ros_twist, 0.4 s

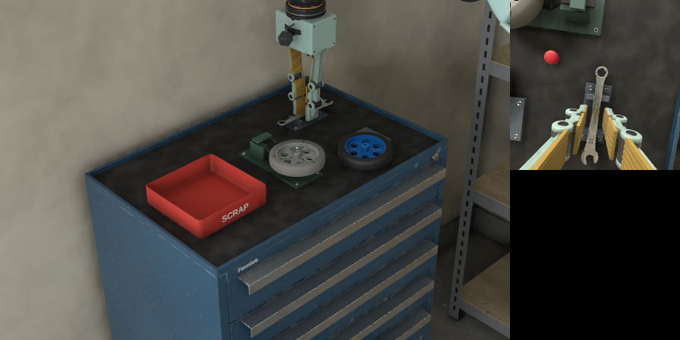R 1072 -30 37, 0 0 -100, 100 0 0, 30. Camera -209 1211 1001, 65 -54 -54, -66 -75 -3

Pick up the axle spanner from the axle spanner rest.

twist: {linear: {x: 0.000, y: 0.000, z: 0.000}, angular: {x: 0.00, y: 0.00, z: 0.00}}
gripper: {position: 0.000}
